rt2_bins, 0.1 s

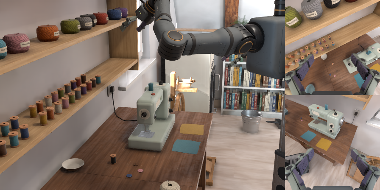R 634 -244 383, 27 75 -60, 95 -30 6, 106. L 506 479 661, 64 37 -67, 36 -92 -16, 106. Camera -957 1240 889, 83 -46 -31, -50 -87 -3

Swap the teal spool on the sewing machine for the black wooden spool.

0 128 128 128 128 128 128 0 136 118 102 120 131 125 0
